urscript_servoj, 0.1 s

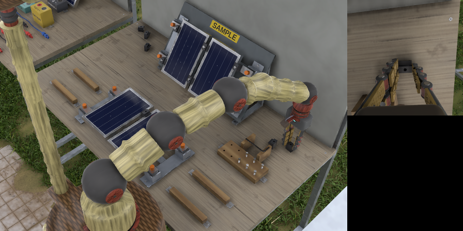R joints 9 67 6 49 0 58 -5, 831 -121 43, -1 0 -100, -6 -100 0, 29. Torso joints 319. Base. Camera -321 -697 1475, 46 51 -73, 75 -67 0
servoj([0.1504, 1.1689, 0.1079, 0.8579, -0.0012, 1.0057, -0.0932])
rq_move(198)
set_torso([0.319])
set_base([0.000, 0.000, 0.0000])

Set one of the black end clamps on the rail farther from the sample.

servoj([0.1518, 1.1653, 0.1089, 0.8612, -0.0015, 1.0044, -0.0943])
rq_move(255)
set_base([0.000, 0.000, -0.0001])
